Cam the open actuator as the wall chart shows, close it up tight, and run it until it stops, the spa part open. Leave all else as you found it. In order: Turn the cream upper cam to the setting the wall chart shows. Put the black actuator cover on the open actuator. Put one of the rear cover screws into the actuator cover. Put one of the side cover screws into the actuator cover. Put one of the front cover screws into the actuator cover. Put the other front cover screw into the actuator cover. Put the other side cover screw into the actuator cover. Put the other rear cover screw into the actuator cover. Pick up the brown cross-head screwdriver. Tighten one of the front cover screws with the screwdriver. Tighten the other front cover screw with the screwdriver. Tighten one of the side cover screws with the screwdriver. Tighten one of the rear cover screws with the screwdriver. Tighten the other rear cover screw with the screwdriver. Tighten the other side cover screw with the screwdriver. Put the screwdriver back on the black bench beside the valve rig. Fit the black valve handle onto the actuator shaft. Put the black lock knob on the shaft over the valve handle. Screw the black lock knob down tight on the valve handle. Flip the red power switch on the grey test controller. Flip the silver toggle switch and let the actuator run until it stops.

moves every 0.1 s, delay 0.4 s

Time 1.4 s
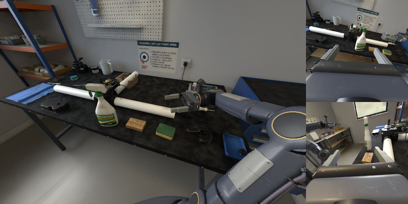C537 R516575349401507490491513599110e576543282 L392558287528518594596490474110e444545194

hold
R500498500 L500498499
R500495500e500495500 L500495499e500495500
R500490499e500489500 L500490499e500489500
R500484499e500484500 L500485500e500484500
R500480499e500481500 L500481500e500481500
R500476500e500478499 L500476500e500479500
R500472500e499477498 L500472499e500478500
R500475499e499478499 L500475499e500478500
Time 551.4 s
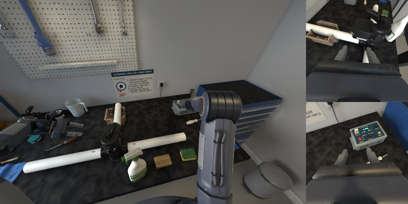C537 R562631416503564577600500495059e546548308 L390632356576557531538500407060e382570274

hold
hold
hold
hold
hold
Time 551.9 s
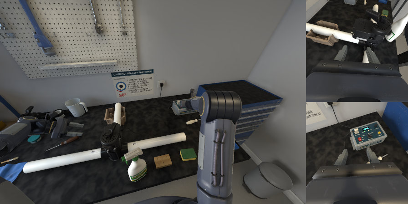C537 R562631416503564577600500495059e546548308 L390632356576557531538500407060e382570274

hold
hold
hold
hold
hold
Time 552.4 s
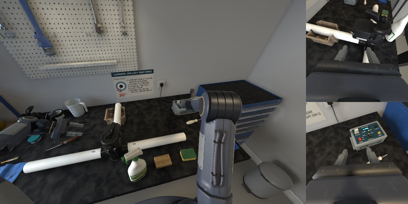C537 R562631416503564577600500495059e546548308 L390632356576557531538500407060e382570274

hold
hold
hold
hold
hold
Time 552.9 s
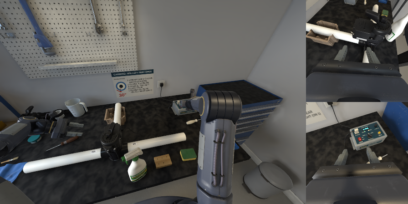C537 R562631416503564577600500495059e546548308 L390632356576557531538500407060e382570274

hold
hold
hold
hold
hold
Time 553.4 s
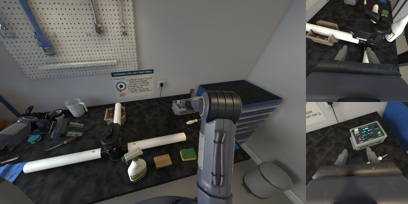C537 R562631416503564577600500495059e546548308 L390632356576557531538500407060e382570274

hold
hold
hold
hold
hold
